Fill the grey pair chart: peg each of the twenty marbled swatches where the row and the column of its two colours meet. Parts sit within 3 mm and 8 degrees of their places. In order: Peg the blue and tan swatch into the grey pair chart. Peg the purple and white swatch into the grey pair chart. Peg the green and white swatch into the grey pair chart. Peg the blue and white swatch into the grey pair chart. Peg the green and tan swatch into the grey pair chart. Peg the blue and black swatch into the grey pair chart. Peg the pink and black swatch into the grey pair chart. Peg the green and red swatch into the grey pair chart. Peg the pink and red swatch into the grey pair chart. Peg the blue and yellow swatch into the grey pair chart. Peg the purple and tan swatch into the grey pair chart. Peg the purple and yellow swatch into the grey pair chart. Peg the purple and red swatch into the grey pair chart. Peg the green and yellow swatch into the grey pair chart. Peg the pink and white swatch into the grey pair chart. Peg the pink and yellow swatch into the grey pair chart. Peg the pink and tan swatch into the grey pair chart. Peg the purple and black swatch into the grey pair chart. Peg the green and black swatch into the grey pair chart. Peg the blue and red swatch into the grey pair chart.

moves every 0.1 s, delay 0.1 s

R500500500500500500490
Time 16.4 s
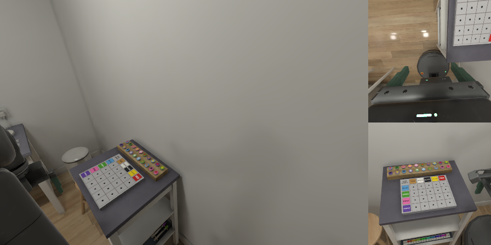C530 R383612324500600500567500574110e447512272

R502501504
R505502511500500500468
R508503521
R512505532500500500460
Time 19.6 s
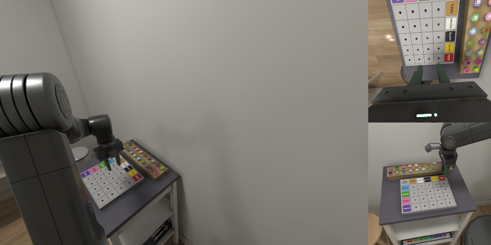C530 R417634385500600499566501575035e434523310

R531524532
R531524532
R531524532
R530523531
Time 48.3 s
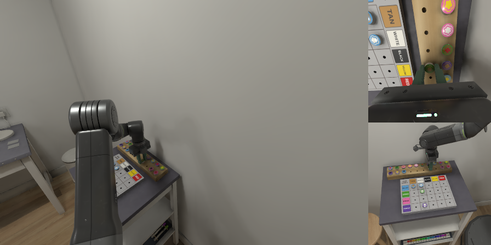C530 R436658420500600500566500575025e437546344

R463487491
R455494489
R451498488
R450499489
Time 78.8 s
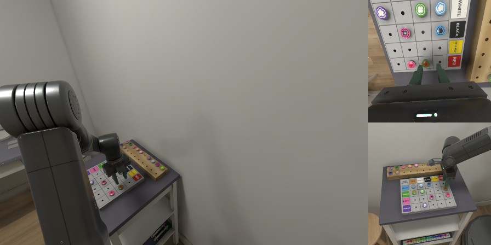C530 R421654383500600500566501575035e432529320

R533499541
R533500541
R533500541
R532499540
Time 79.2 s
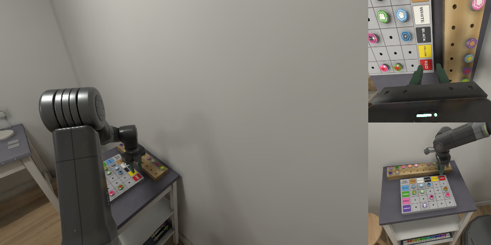C530 R436654401500600499566501575035e438535332

R531499538
R526501532
R519503523
R511502513
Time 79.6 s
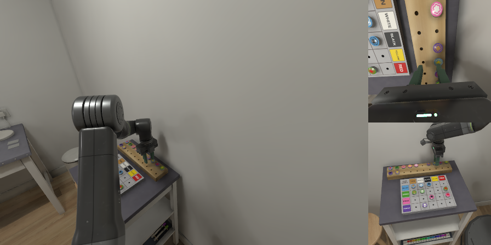C530 R448654418500600499566501575035e443543342

hold
R501499500
hold
hold
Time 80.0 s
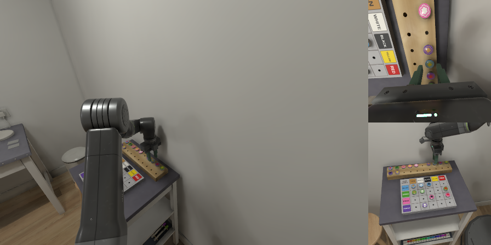C530 R451655421500600500566500575035e445545345

R500507499
R500515499
R500516499
R500511499
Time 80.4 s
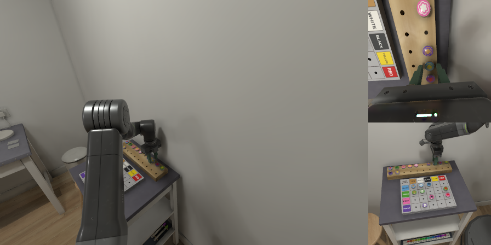C530 R451660422500600500566500575035e445547346

R500505499
hold
hold
R500499499500500500465
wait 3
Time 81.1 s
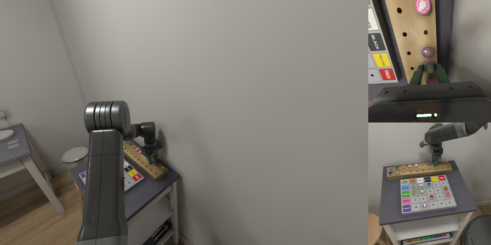C530 R451662422500600500566500575035e444548347

hold
hold
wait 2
R500489498
R498480497
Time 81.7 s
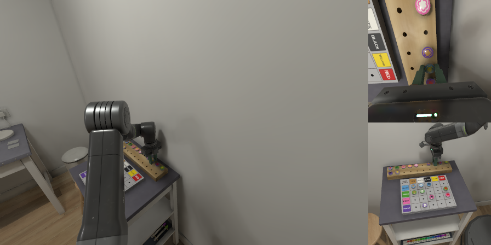C530 R451662422500600500566500575025e444548347

R490477491
R480480483
R469487474
R462494468
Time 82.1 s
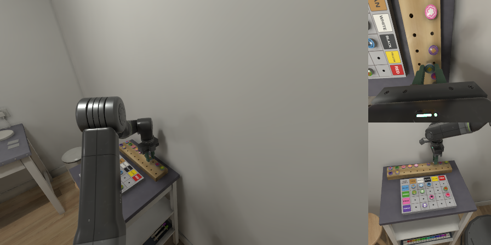C530 R445653417500600500566500575025e441541339

R459498465
R459499465
R460500466
R463503468
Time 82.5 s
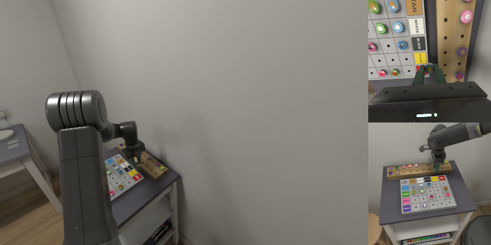C530 R428652403500600500566500575025e433535330

R473506476
R484509485
R493506493
hold
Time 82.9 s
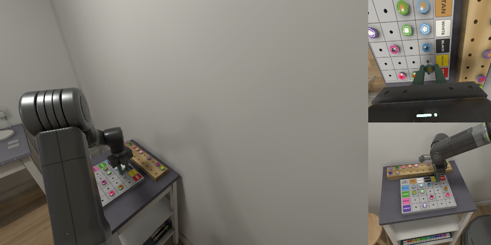C530 R418655395500600500566500575025e429534327

hold
hold
hold
R500508499
R500515499
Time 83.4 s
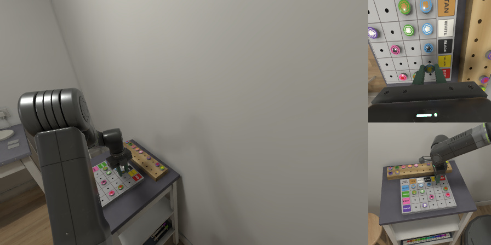C530 R418656394500600500566500575025e429534327

R500515499
R500510499
R501509498
R500509499
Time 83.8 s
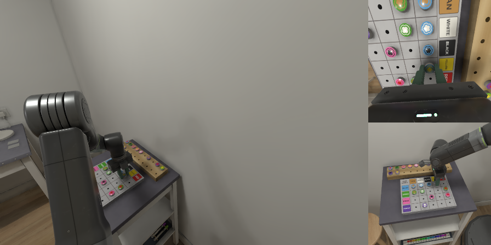C530 R418662394500600500566500575025e428537330

R500505499
hold
hold
R500500499500500500510
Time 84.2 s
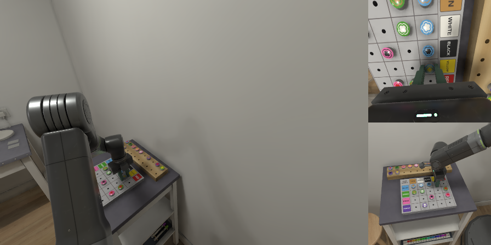C530 R418664394500600500566500575025e427538332

hold
hold
hold
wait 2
R501495499
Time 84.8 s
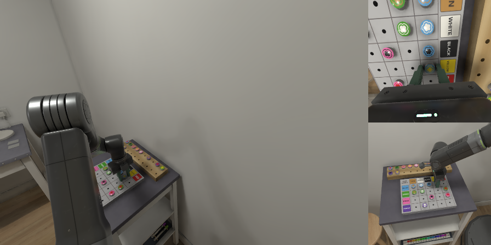C530 R417664394500600500566500575034e427538332

R501487499
R504479504
R509475512
R517479522
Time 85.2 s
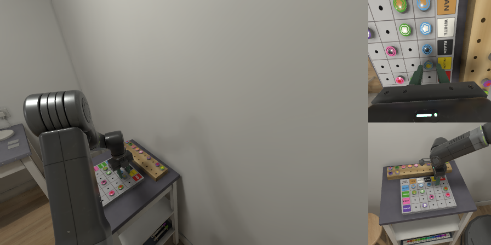C530 R419658396500600500566500575035e428536330

R525488533
R531496540
R533500542
R532500540
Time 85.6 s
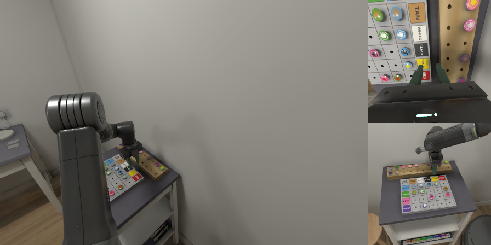C530 R432654413500600499566501575035e435541338

R530500539
R526500533
R519502523
R510502513
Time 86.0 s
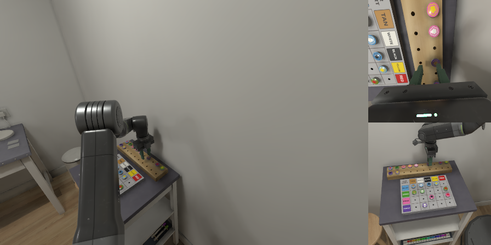C530 R443655427500600499566501575035e440549347

R504501505
hold
hold
hold
hold
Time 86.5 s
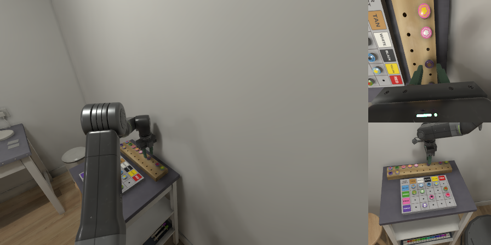C530 R444655429500600500566500575035e441550348

R500507498
R500515498
R500516499
R500511499
R500505499
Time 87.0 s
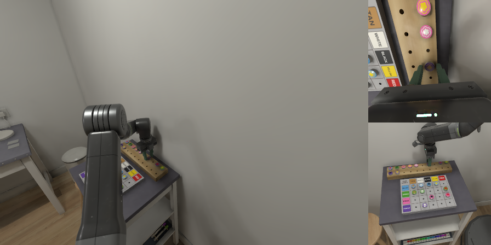C530 R444661428500600500566500575035e440553350

hold
hold
R500499499500500500465
hold
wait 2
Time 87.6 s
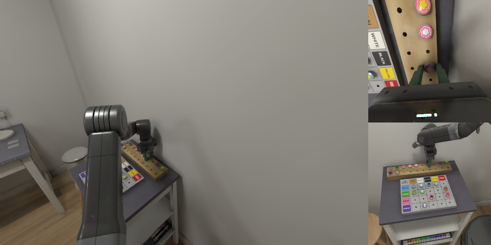C530 R444662429500600500566500575035e440553351

hold
hold
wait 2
R500489499
R498480498
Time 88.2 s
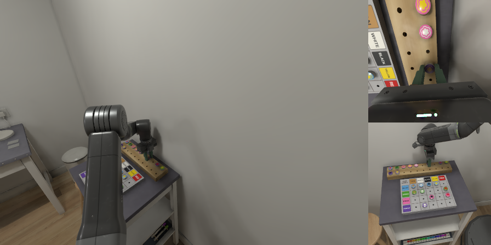C530 R444662428500600499566500575025e440553351

R488476493
R475480486
R462487480
R453494476
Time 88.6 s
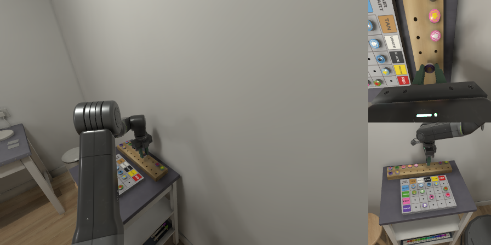C530 R436653425500600500566500575025e438548346

R449498474
R449499474
R450499474
R450499474
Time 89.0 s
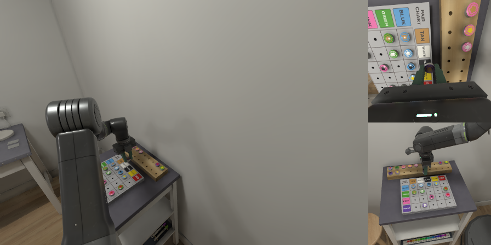C530 R415652415500600500566500575025e428544339

R450499474
R449499474
R449499474
R450499474
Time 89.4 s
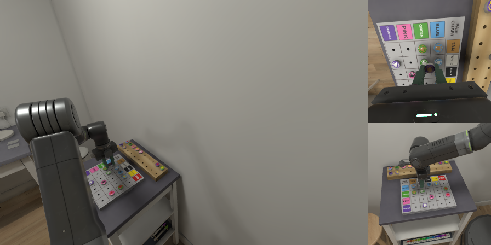C530 R393652404500600500566500575025e418542332

R451500475
R455502477
R467507482
R480509489
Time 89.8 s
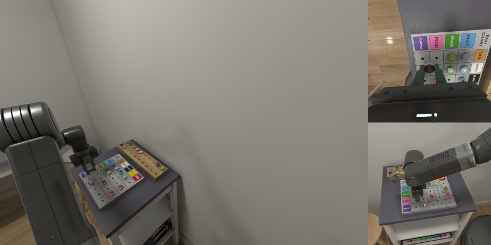C530 R373653394500600500566500575025e408542326

R491507495
hold
hold
hold
hold
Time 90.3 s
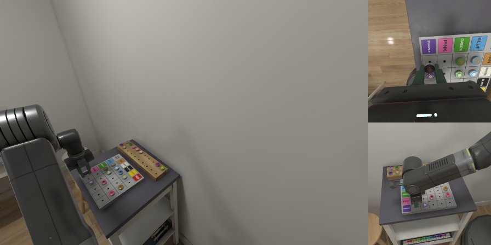C530 R369656392500600500566500575025e405544326

R500507499
R500514499
R501515500
R501511500
R501509499
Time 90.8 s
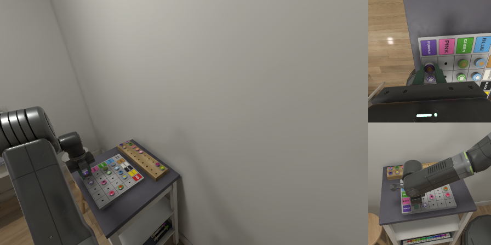C530 R369661392500600500566500575025e404546327

R500508499
R500505499
hold
hold
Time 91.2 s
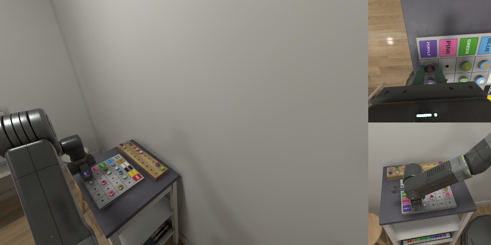C530 R369664392500600500566500575025e403548328

R501499499500500500510
hold
hold
hold
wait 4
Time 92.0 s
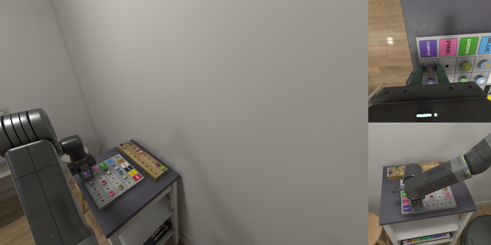C530 R369664392500600500566500575035e403548328

R500498499
R500491499
R501483501
R505477509501500501500
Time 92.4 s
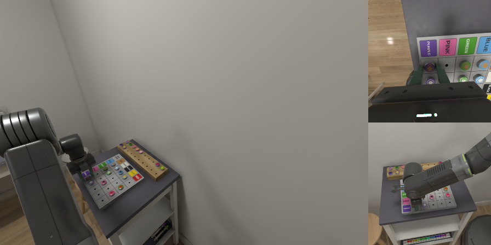C530 R369661393500600500566500575035e404546327

R509476520
R515483534501500501500
R520492544501500501500
R523498549501500501500
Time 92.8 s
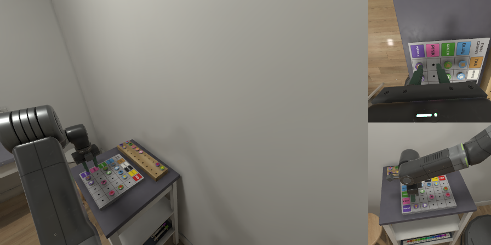C530 R375654406498600501566500575035e408548333

R523499550502500501500
R523500549502500502500
R523499549
R523499549502500501500
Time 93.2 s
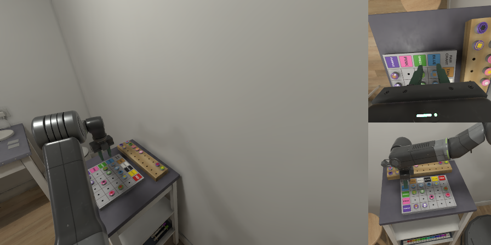C530 R384654425496600502566501575035e412555342

R522500549502500501500
R521500547502500501500
R520500544502500501500
R515501533502500502500
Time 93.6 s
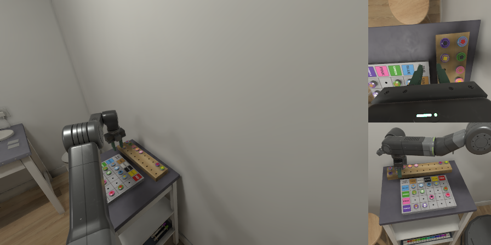C530 R393654446495600504566500575035e416570354

R510503522
R505501510
hold
R500498499
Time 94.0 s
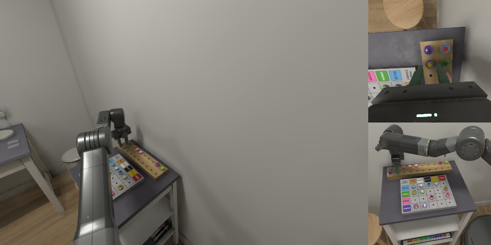C530 R397655454493600505566500575035e418581361

hold
R500500499
R500506499
R500514499
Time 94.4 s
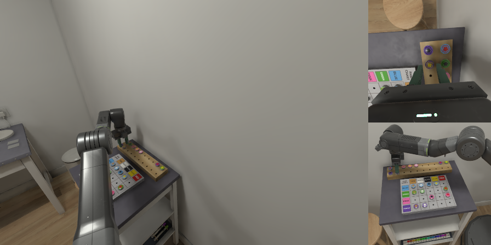C530 R397655455493600506566500575035e418582361

R500515499
R500511499
R500505499
hold
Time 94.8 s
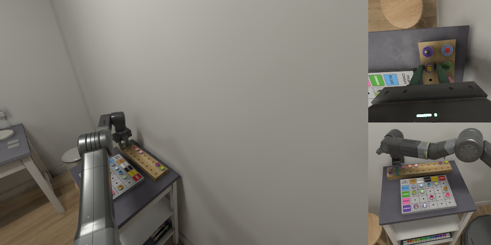C530 R397662455493600505566500575035e418584362

hold
R500498498500500500465
hold
hold
hold
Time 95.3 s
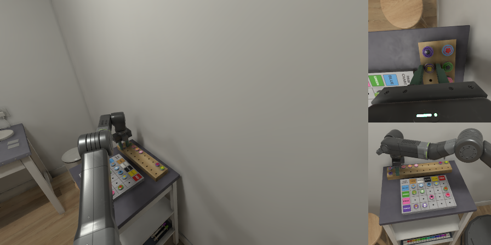C530 R397661455493600505566500575025e418584362

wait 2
R500490499
R500481497
R500477487
R500480474
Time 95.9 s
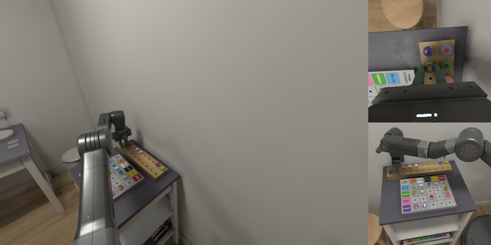C530 R397657454493600505566500575025e418579360

R499485461
R499493452
R498498448500500500500
R499499447
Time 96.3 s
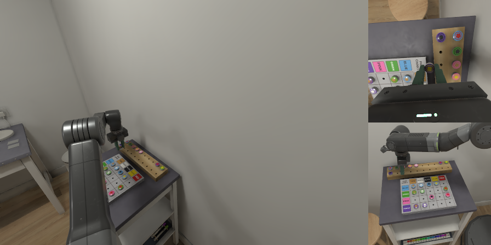C530 R396652437493600506566500575025e419557347

R499499447
R499499447
R499499448
R498499448
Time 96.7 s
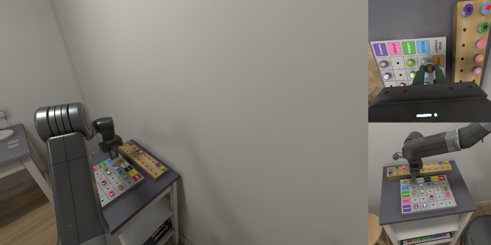C530 R396652418493600506566500575025e420546337

R499499448
R499499448
R499499448
R498499448
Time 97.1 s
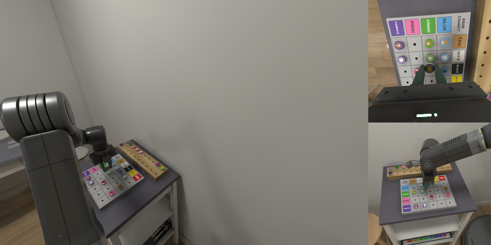C530 R395652396493600506566500575025e421535324

R498500449
R499502453
R500506466
R500509479
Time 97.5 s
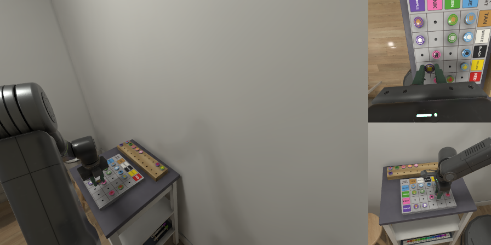C530 R394653373493600506566500575025e422527311

R500507490
hold
hold
hold
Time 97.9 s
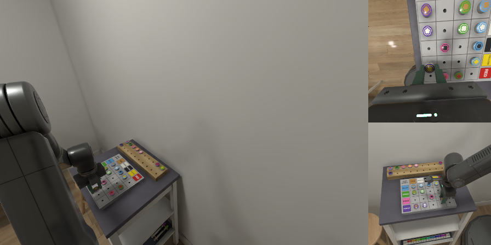C530 R394655369493600506566500575025e421527310

R501507499
R501515498
R501515499
R500511499
R500509499
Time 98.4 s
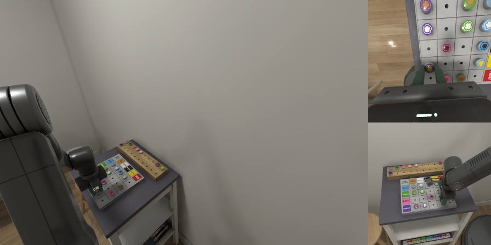C530 R394660369493600505566500575025e419529313

R500508499
R500505499
hold
hold
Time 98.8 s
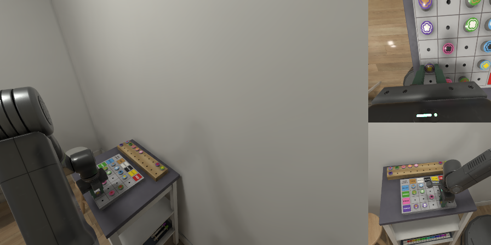C530 R394664369493600506566500575025e417530315

R500499499500500500510
hold
hold
hold
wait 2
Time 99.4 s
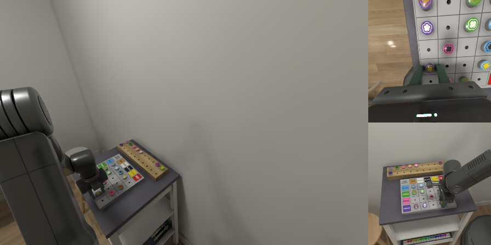C530 R394664369494600506566500575035e417530315

R501498500
R501491500
R502483500
R510478505
R520477513499500499500
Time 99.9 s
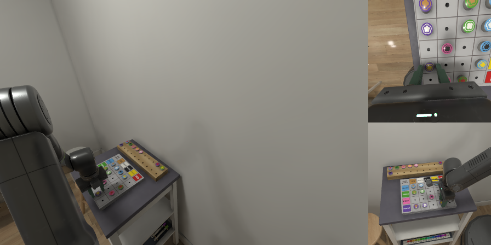C530 R394660369493600506566500575035e419529313

R532485521
R540494528499500499500
R544499530499500499500
R545499531499500498500
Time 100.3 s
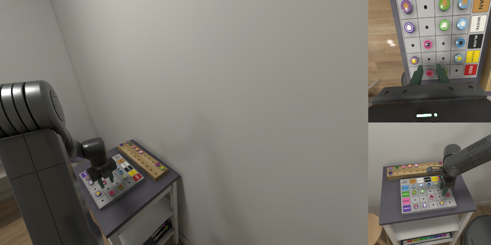C530 R409654380494600504566501575035e429528317

R545499531
R545500530
R544500530500500499500
R544499530499500498500
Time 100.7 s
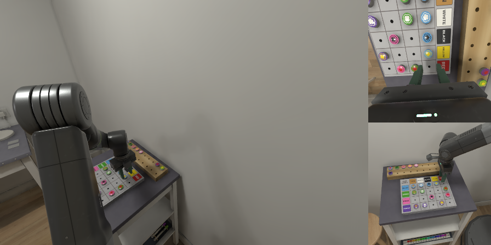C530 R426654391496600503566501575035e435530324

R544499531
R544499530499500498500
R543499529
R540500527
